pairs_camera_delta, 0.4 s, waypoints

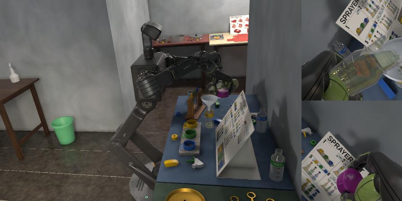R 365 -41 1267, 12 90 41, 99 -11 -4, 47, tips 15 16 124, 24 78 125, 6 79 125, -10 43 56, -22 42 51. L 444 -58 1558, 2 94 35, -60 -27 76, 25, tips 15 -14 123, 23 -60 127, 6 -48 124, -12 -57 120, -27 -74 109. Base. Camera 1642, -11 -90 -41

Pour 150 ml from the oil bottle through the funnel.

R: position x=+0 y=+0 z=+0 grip=-14 thumb thumb_x=+3 thumb_y=+41 thumb_z=-14 index index_x=-2 index_y=-22 index_z=-5 middle middle_x=+0 middle_y=-22 middle_z=-7 ring ring_x=+0 ring_y=+0 ring_z=+0 little little_x=+0 little_y=+0 little_z=+0 | L: position x=+0 y=-2 z=-1 rotation rx=+0.5 ry=+0.2 rz=-0.5 grip=-15 thumb thumb_x=+4 thumb_y=-39 thumb_z=-9 index index_x=-5 index_y=+29 index_z=-12 middle middle_x=+0 middle_y=+8 middle_z=-4 ring ring_x=+0 ring_y=+2 ring_z=-1 little little_x=+0 little_y=+1 little_z=+0 | base forward=+0 left=+0 turn_left=+0.0
